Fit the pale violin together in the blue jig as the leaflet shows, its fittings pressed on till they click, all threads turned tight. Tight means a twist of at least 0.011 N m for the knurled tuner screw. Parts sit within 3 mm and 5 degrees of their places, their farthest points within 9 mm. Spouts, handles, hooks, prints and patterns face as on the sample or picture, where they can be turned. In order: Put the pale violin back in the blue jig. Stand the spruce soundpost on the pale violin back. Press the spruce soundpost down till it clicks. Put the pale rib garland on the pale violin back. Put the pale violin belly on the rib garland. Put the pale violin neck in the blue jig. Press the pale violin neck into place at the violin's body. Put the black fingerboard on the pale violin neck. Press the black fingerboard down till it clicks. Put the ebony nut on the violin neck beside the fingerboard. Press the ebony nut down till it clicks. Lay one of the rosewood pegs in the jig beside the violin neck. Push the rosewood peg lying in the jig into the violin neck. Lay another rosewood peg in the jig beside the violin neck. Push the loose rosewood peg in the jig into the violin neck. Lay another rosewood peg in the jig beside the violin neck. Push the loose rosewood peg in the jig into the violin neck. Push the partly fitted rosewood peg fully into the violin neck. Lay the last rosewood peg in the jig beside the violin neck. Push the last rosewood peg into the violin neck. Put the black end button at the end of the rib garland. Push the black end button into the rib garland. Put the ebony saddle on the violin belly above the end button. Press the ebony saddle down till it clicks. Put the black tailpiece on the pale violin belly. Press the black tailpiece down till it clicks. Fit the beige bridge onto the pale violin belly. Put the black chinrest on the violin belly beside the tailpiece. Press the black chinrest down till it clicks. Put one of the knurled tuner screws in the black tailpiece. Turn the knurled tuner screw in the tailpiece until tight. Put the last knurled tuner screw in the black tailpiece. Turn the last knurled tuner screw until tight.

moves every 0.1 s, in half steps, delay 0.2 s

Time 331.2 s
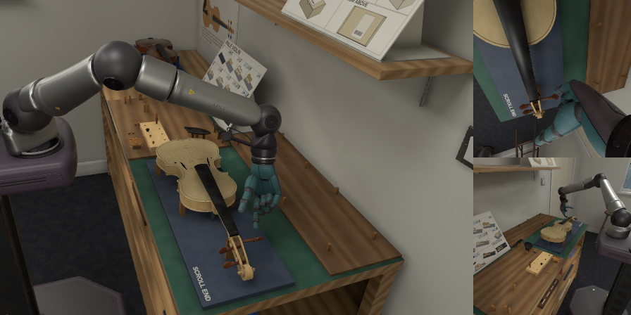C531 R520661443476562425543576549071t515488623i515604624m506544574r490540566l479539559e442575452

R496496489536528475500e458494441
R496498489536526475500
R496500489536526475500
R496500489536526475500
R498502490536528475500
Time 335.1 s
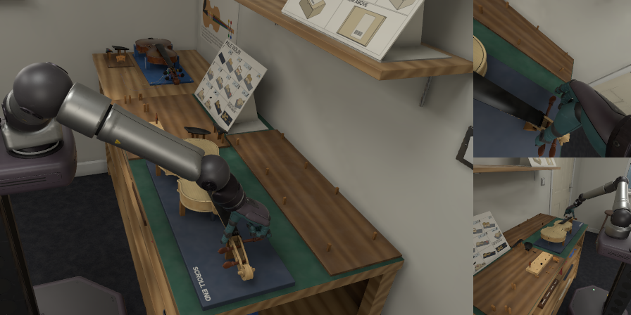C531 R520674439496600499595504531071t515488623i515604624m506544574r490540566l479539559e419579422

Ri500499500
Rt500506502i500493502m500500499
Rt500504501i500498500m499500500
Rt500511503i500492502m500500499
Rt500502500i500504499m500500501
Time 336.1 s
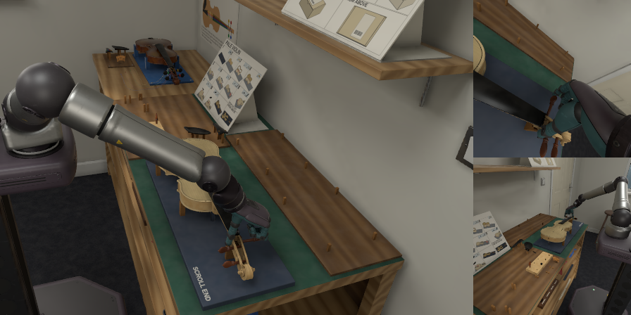C531 R520675439496600498595505531049t515504627i515591627m506544571r490541563l479539557e419579422

Rt502529497i502477497m500500497r500500497l500500498
Rt501520499i501485499m500500497r500500497l500500498
Rt501523498i501481498m500500497r500500497l500500498
Rt501522499m500500497l500501498
Rt501521498i500481498m500500497r500501498l500501498
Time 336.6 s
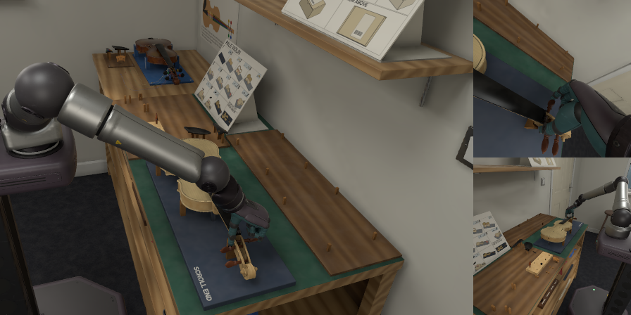C531 R519675439496600498595505531040t515508627i516582628m506544567r490540559l479540554e419579422

R499498504500496500500t502522498i501480498
R498496506501492498500t503535495i503467494m500501498r499501499l500501499
R495496506501490498500t503531497i503472496m500501498r499501499l500501499e491518482
R493496505t503540493i503463492l500501499
Rt503542492i503461491r500501499
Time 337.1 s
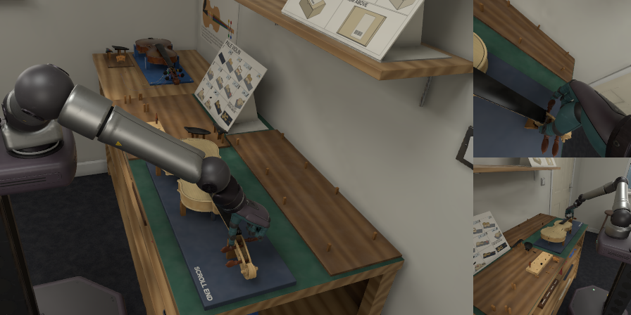C531 R520675439496600499594504534040t515508626i516582628m506545563r490542557l478541552e419581421

Rt503542491i503459489r500501499
Ri504459489
hold
Rt503541491i507460490
Rt503538492i506462491
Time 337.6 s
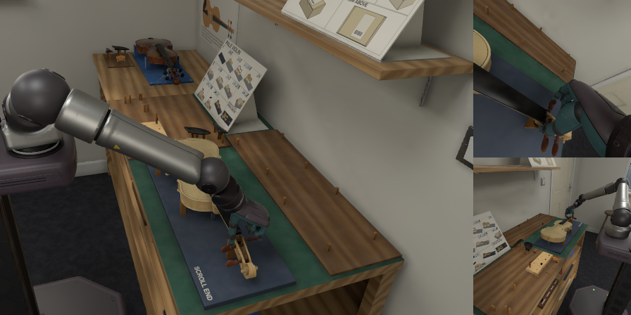C531 R519675440497600499593504536039t515509626i513582627m506545562r490543556l478542551e418582420

Rt502536493i504465492
Rt501533495i502468494
R496496502t501528496i502472496
R494496501500498500500t502536493i503462492
R493496499501498498500t502540492i503459490
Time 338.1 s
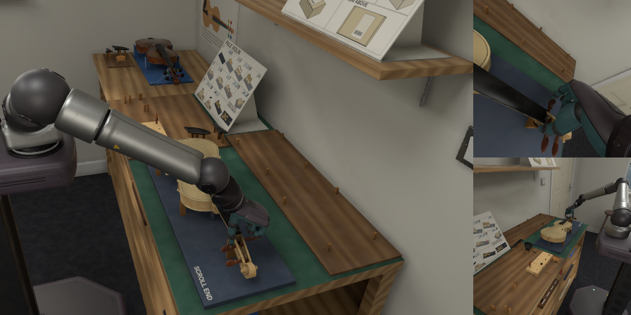C531 R519675440496600499593504535040t515509626i516583627m506545562r490543556l478542551e418581420

R491496498500496497500t502542489i504456487
R491498498
R493498499
R494498501501498498500
Rt501539491i507459490
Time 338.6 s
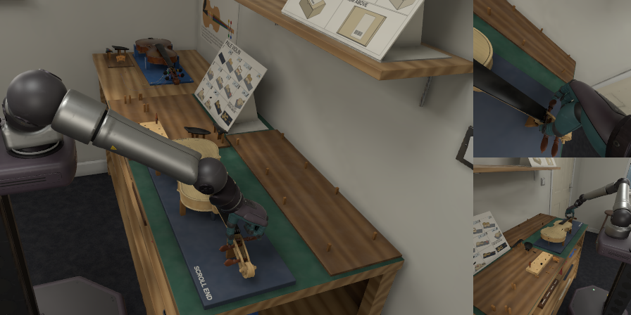C531 R518674439498600499593503537039t516510625i512583627m506545562r490543556l478542551e417582419

Rt499531494i506467493
Rt499530495i506468494
Ri504466493
Rt500538491i505457489
Rt500540490i505456487
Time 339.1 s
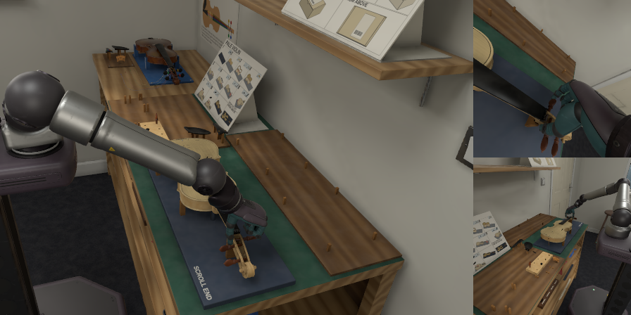C531 R518674439498600500593502537039t516510625i515584627m506545562r490543556l478542551e416582418

Rt500546486i505451482
Rt503546485
Rt509549480i501470484
Rt508538486i501484493m500501498r500501498l500501498
Rt507530491i500491497
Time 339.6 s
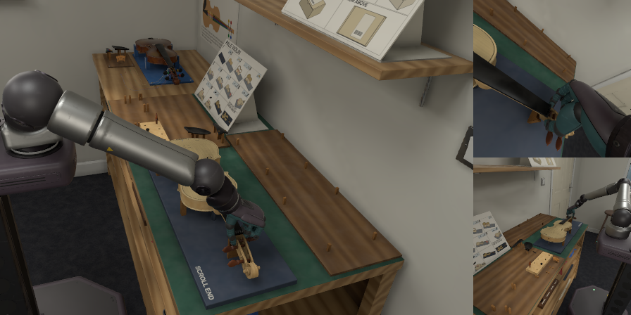C531 R517675439498600500593502537012t510522624i519554620m506545562r490543556l478542551e416582418

Rt508521495i500497500m500501497r500501498
Rt508512498i500504502r500501498l500501498
Rt506503500i498512503m500501499l500501499
Rt505501500i498514503m500499504r500499503l501498503
Ri498512503m500498508r500498507l501497506
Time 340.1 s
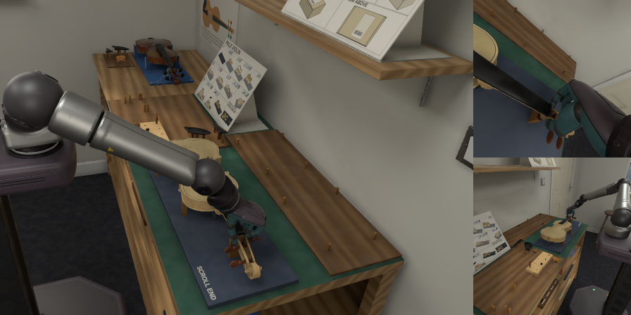C531 R517674439498600500593502538015t511522624i517558622m506546559r490544553l477544548e416582418

Rm500498509r500498508l501497507
Rm500499508r500499506l501498506
Rt501501500r500499504
Rm500500503r500499503
Rt501502501i499507502m500500502l500500501
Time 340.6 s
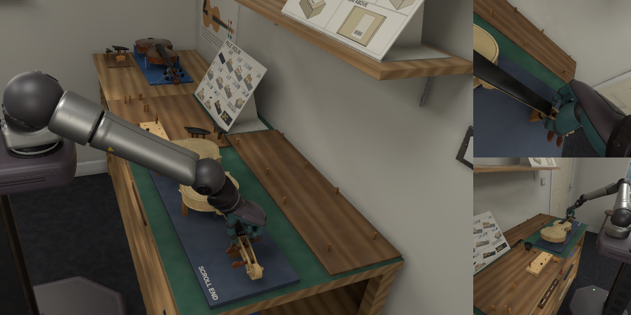C531 R517674439498600500593502538014t514523624i516561624m506544570r490541562l479539557e416582418

R500500500t501499501i499510502l500500501
R496502499m500500502r500500501l500500502
Rt500485500i499522501m500500502r500500502
R496502499t500485500i499523501m500500502
Ri499525501
Ri498525500
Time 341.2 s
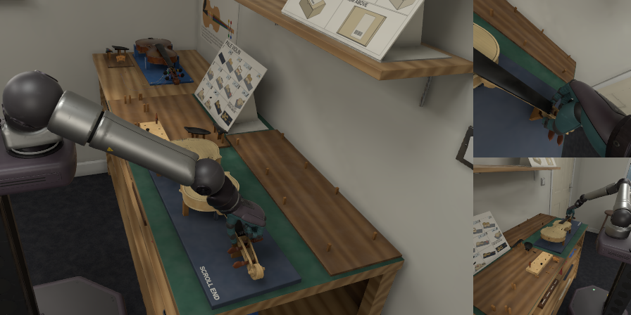C531 R517674439498600499593502538024t515516625i516567624m506543574r490540565l479539559e415582418

Ri498526499
Ri498527498
Ri498527498
Ri498527498
Ri498527497
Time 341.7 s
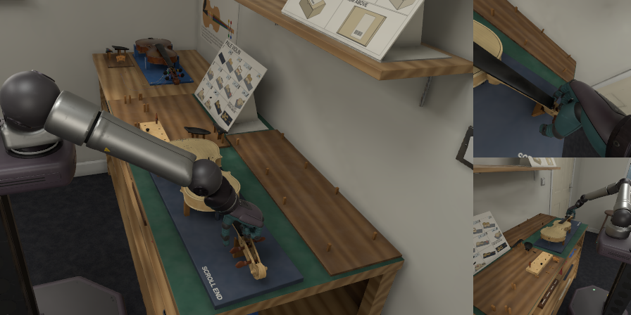C531 R516675439498600499593502538037t515508625i516578625m506543574r490540566l479539559e415582418

Ri498527496
hold
Rt500496500i499529494
R508492506t500491500i500534492
R508484506i500534491
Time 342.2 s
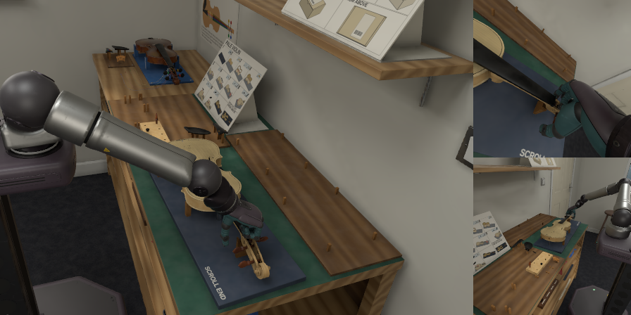C531 R516675439498600499593502538041t515508625i515585626m506543574r490540566l479539559e415582418

R503478505i500511496
R499470502i500484505
R498460499i500479507
R500454497i500484505
R500456497
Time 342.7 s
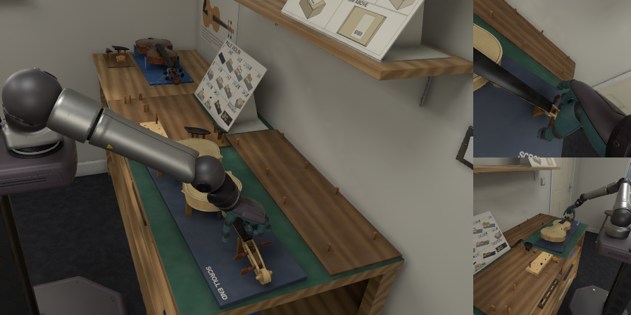C531 R517671439498600499593502538060t515499625i515606622m506543574r490540566l479539559e414580419

R501462498
R500472500
hold
hold
R497498500
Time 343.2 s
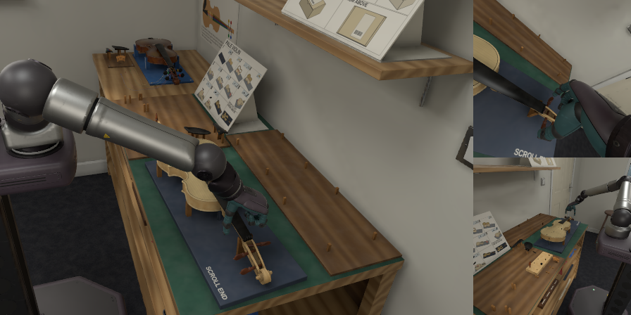C531 R518664439498600499593502537055t515499625i515595626m506543574r490540566l479539559e413577420

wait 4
R497498503
hold
hold
Ri501500500
Rt500498500i502503500m499501510
Rt500494500i505507500m498510531
Rt500491499i507509499m499538546
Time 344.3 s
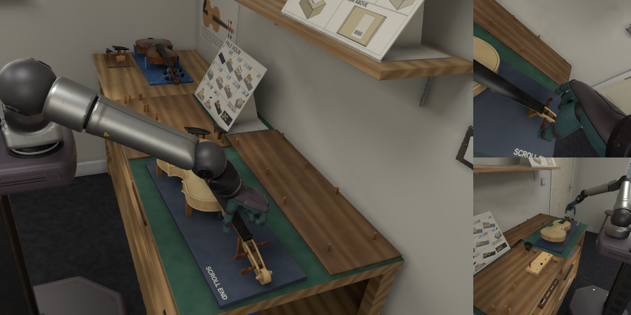C531 R518664439498600500593502537056t515499625i516595626m506543577r490540566l479539559e413577420

Rt500492498i506507499m500553538
Rm502544518
Rt500497499m502528502
Ri501501500m501513499
Rm500507499
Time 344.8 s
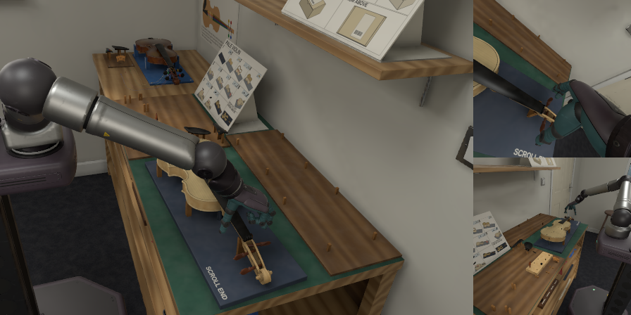C531 R518664439498600500593502537096t515488623i523605624m506599626r490540566l479539559e413577420

R495498506501498498500t500516502i500486501m500489500
R492496514504498498500t500517502i500488501m500488500
R486494527510498498500t500514501i500489500m500489500
R478492544515498494500t500510500i500490500m500488500
R471496559519498492500t500510500i500489500m500488500
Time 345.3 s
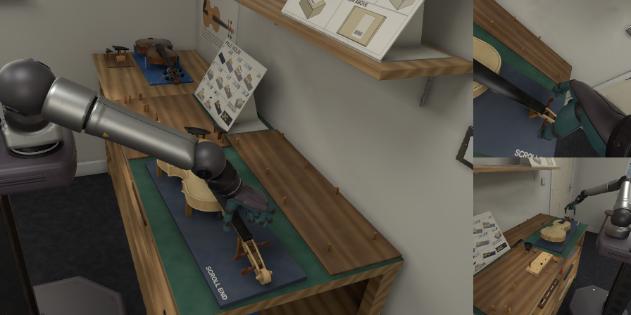C531 R517664440499600501592501538074t515504625i524592626m506594625r490540566l479539559e412577419

R467500566522498492500t500510500i500489500m500488500
R469506565522498492500t500502500i500501500m500499500
R475506554518498494500t500506499i500499500m500498499r500500498l500500499
R483506537512498494500t500502500i500496500m500497500r499500500l500500501
Rt500502500i500496500r500500501l500500501
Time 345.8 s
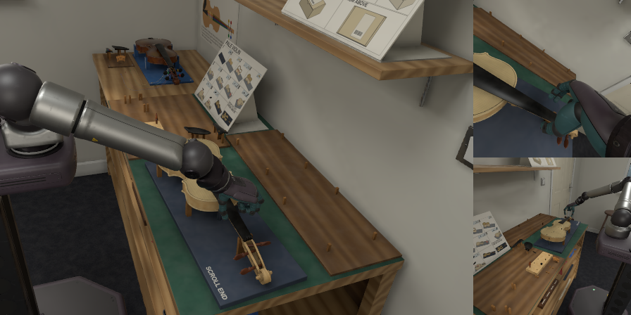C531 R512664452504599515592491539053t515514625i524583626m506582625r490540565l479539559e407579415

Ri500500499m500499500r500500501
Rt500506499i500498499m500498499r500500499l501500499
Rt500500499i500498500m500499500r499500500l501500500
Rt500499500r500500501
Rr500500501
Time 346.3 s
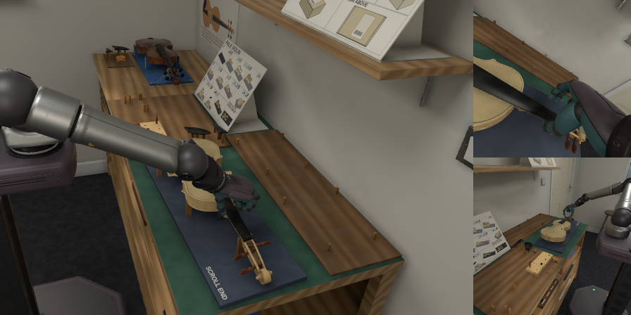C531 R511665455505598518591488539043t515519624i523578625m506577625r490540565l479539559e406581414

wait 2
R497508503t500501500i500499500m500499500
R498520506
R498532509
R498538509
R498536509
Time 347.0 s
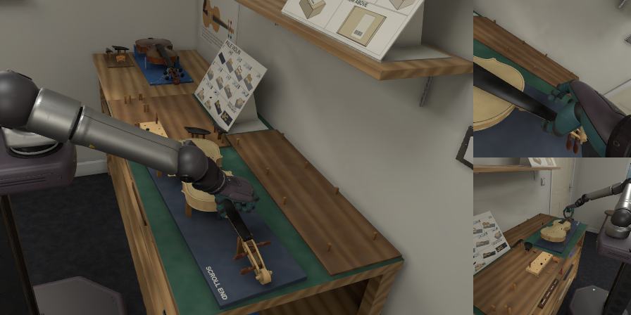C531 R511667456505598518591488539044t515517624i523576625m506576625r490540566l479539560e407582414

R498528509
R498516506
R497508503
hold
hold
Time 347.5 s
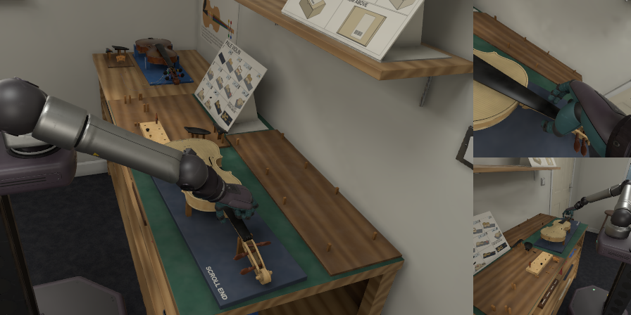C531 R511673457505598518591488539044t515517624i523576625m506576625r490540566l479539560e409584414

Rt500505500i500495500m500495500
hold
Rt500505500i500495500m500495500
Rt500504500i500495500m500495500
Rt500504500i500495500m500495500
Rt500504500i500495500m500495500
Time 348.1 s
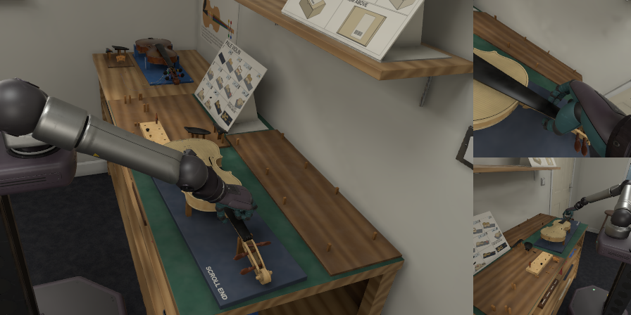C531 R511673457505598518591488539034t515522625i523571625m506571625r490540566l479539560e409584414

Rt500505500i500494500m500495500
Rt499500500i500497500m500499500
Rt501510498i500496499m500496498r500500499l500500499
Rt502520494i499492497m500491496r500500497l500500497
Rt503527491i498488496m500488495
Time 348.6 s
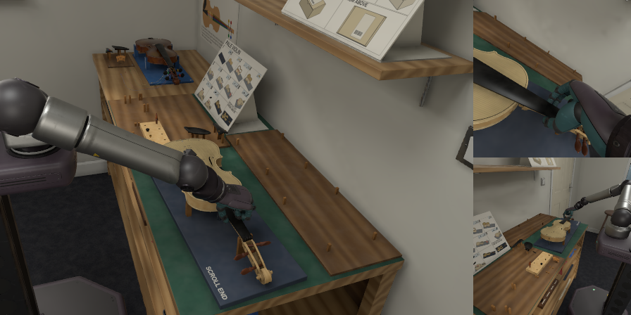C531 R511673457505598518591488539026t515524625i524565626m506566626r490540566l479539560e409584414

Rr500500497l501500497
Rt502526491i498487496m499487495r500500497
Rr500500497l501501498
Rr500500497l500500498
hold
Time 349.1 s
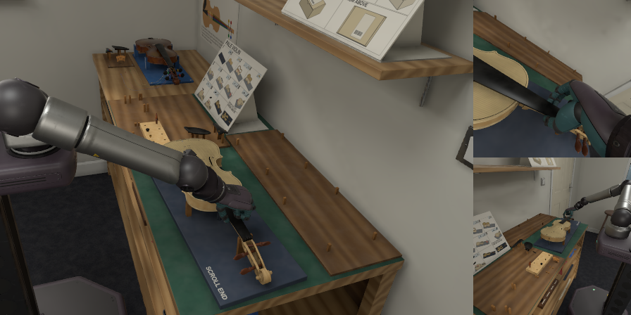C531 R511673457505598518591488539023t515527624i523565625m506566625r490540561l479540556e409584413

Rr500501497l500500498
hold
R497492500
R498486499r500501498l500501498
R500482500497498503500
R502482501494498508500
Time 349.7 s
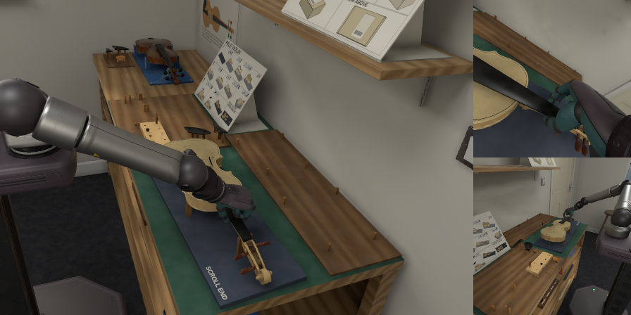C531 R511672457505598518591488539023t515527624i523565625m506566625r490541557l479540552e409584414

R503482503491498511500t503525492r499502499l500501499
R503482503488500511500e520470529
R502484504488500511500e520472529
R502486504490500510500e519474528
R500488503
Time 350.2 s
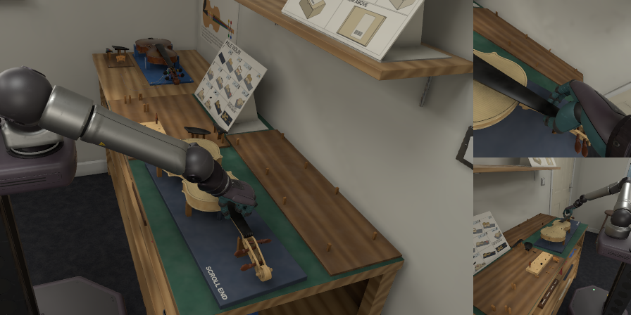C531 R512669457498599512591496540023t515527624i523565625m506565625r490543556l478542551e412579418

R500492503496500505500
hold
hold
hold
hold
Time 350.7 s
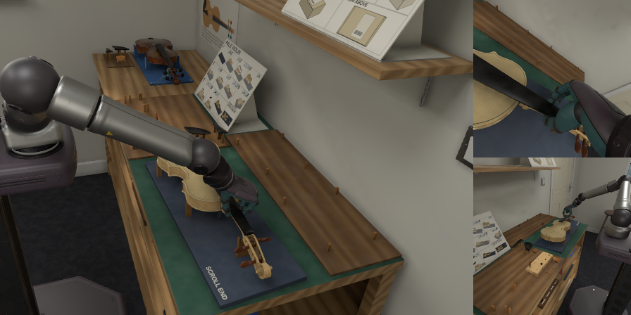C531 R512668457495599509591501540023t515527624i523565625m506565625r490543556l478542551e414577421

R496498502500500497500
R496498505
R495498506501500496500
R494498508500500497500
R495500506
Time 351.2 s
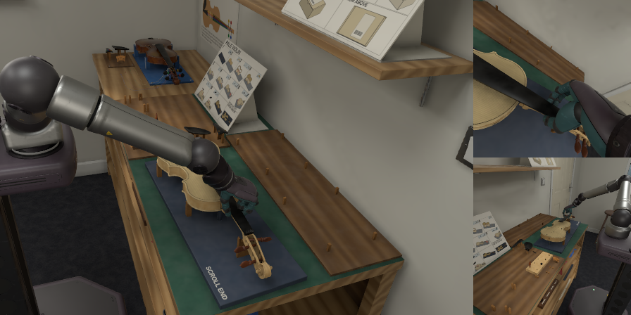C531 R512668457496599509591500540023t515527624i523565625m506565625r490543556l478542551e414577421

R497498507
R495498506
hold
R493498505
R495498506
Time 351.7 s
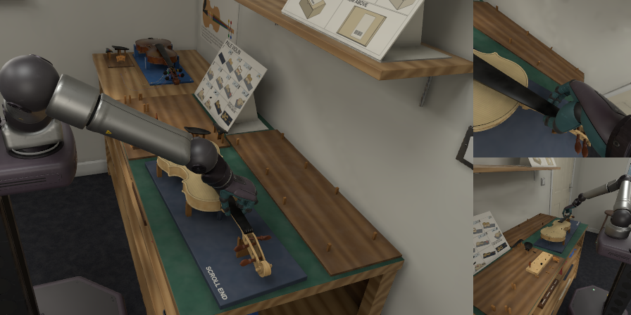C531 R511668458497600509592499540023t515527624i523565625m506565625r490543556l478542551e413576421

R495498509
R494498511
hold
R491500511
R491500511
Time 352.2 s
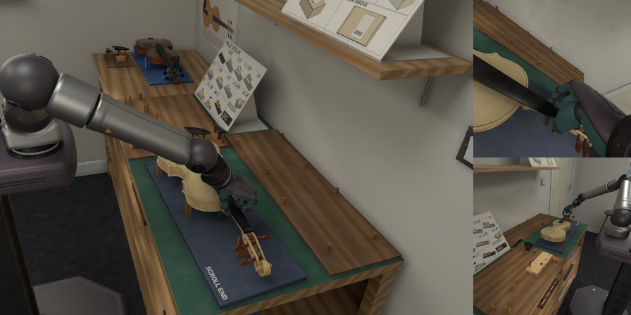C531 R511668458497600509592499540023t514527624i523565625m506565625r490543556l478542551e413575421

R492500514
hold
Rt505526491
hold
hold
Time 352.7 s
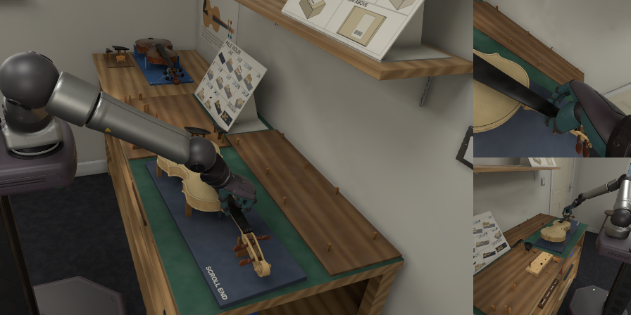C531 R511668459497600509592499540023t512527624i523565625m506565625r490543556l478542551e413575422

Rt507526491
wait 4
Rt508526491i499486495
hold
hold
R497498503502498501500
R500496497
R502486494502498504500
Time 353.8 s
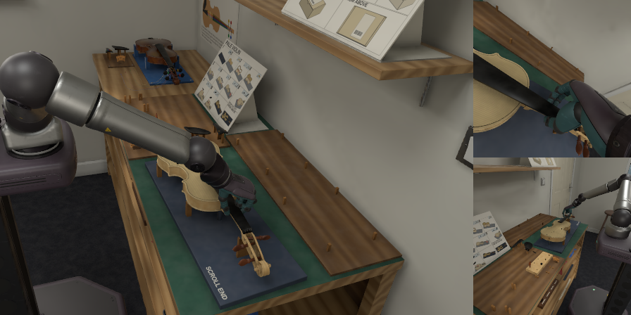C531 R511668459497600509592499540023t513527624i524565625m506565625r490543556l478542551e413575422

R502476494
R503464497
R500458500
R495464506
R490474512m499490496
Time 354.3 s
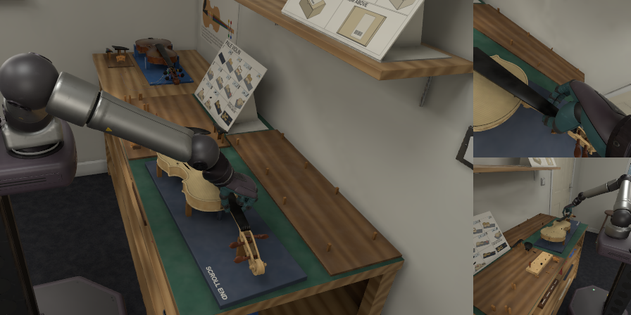C531 R512665458495599510591500541023t518527624i524565625m506564625r490543556l478542551e413574422

R492484514
hold
hold
hold
hold
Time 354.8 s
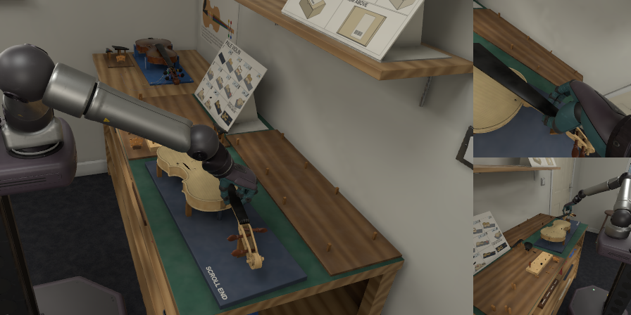C531 R511661460495599510591501541023t518527624i524566625m506564625r490543556l478542551e411572423

R497498500500496500500t502526491
R497500500500490500500
R500500500499486502500
R500502500499484502500
R500502500499484502500
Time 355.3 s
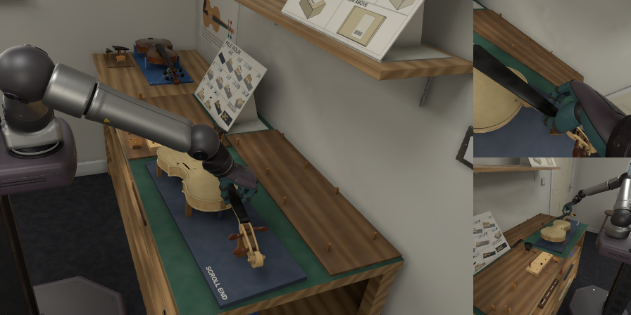C531 R511661460495599510590501544023t517527624i524565625m506564625r490543556l478542551e412574422

R500502500500484503500t501526491
hold
hold
hold
hold
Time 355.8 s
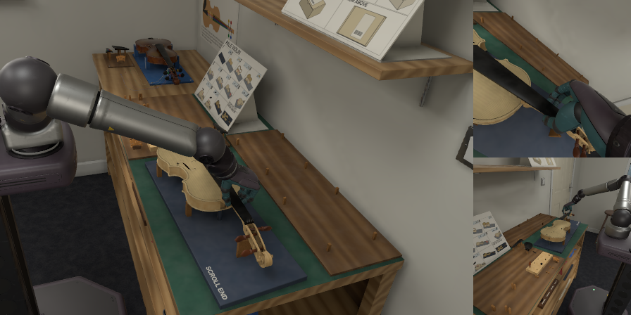C531 R511662459492599509585502552023t516527624i524565625m506564625r490543556l478542551e413577420

hold
R496496502500502497500
R496496502498504496500
R495496503498504496500
R495496503498504496500
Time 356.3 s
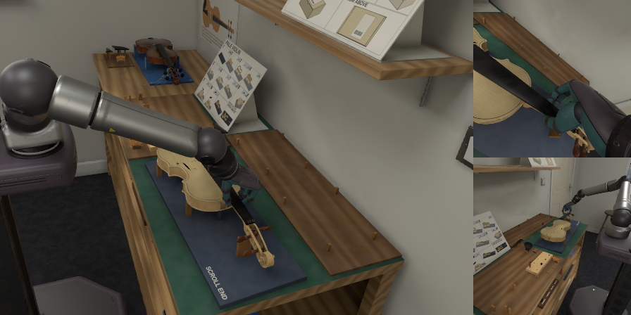C531 R511662459493599509585502552023t516527624i524565625m506564625r490543556l478542551e413577420

R495496503498504496500
R495496503498504496500
hold
hold
hold
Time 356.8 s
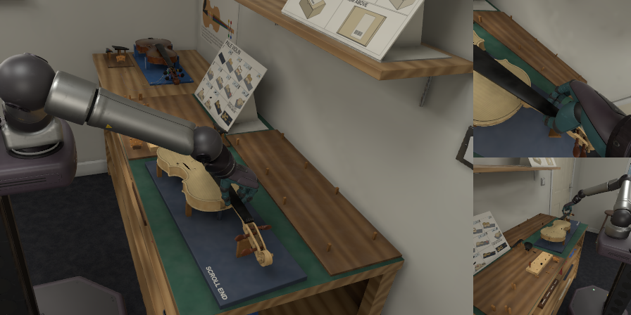C531 R511662460495600508587500550023t516527624i524565625m506564625r490543556l478542551e412575421

hold
Rt501526491m500490496
hold
hold
R498500499500502500500
R498502499500504500500
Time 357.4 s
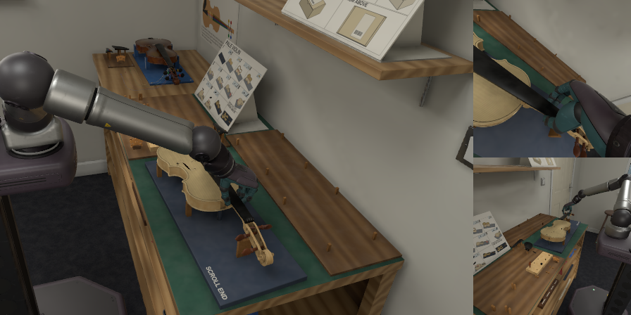C531 R511661460496600508587500549023t515527624i524565625m506565625r490543556l478542551e412575421

R498504499
R499504502
R497504500
hold
R497502500
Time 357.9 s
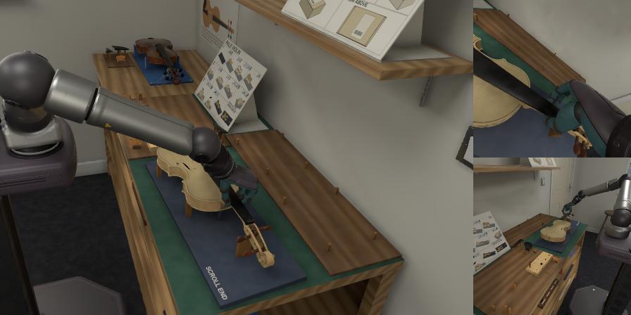C531 R511662460496600508588500548023t515527624i524565625m506565625r490543556l478542551e412575421

R499502502
R497504503502500501500
R496504505
R496506505506500502500
R495506503506500502500
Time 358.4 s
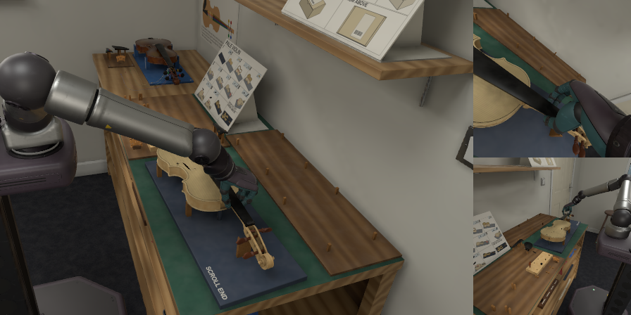C531 R511663460495600508588500548023t514527624i524565625m506565625r490543556l478542551e413575421

R496504502
Rt505526491m500488495
hold
hold
hold
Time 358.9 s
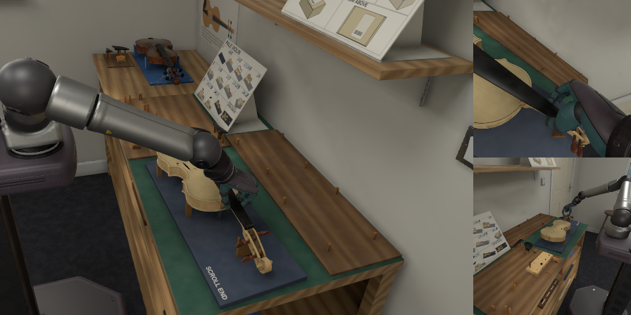C531 R511664460494599511588500548023t514527624i524565625m506565626r490543556l478542551e413577420

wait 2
R496498502500502500500
R496498502498504499500
R494496501498506499500
R494496501498506499500
R494494501498506499500
R494496501498506499500
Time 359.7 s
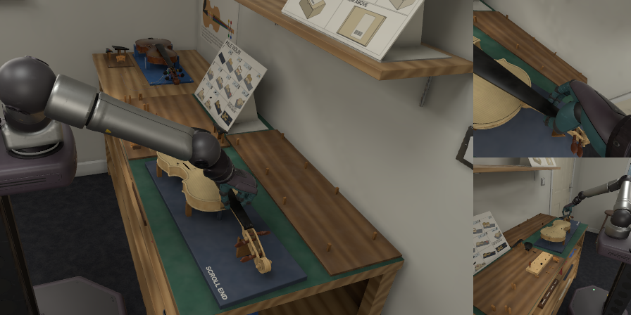C531 R511664460495599511589500546023t515527624i524565625m507565626r490543556l478542551e412576420

R497494500496506499500
R499494502494504498500
R500494503494502498500
R500494503495500496500
R500496503495500496500
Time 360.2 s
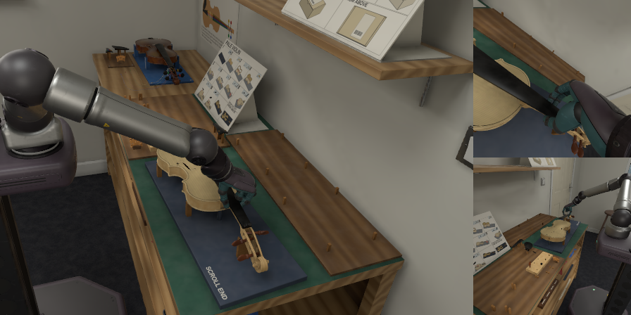C531 R510664460496600509590500543023t515527624i524565625m507565625r490543556l478542551e412573423

Rt505526491
hold
R499496502
hold
hold
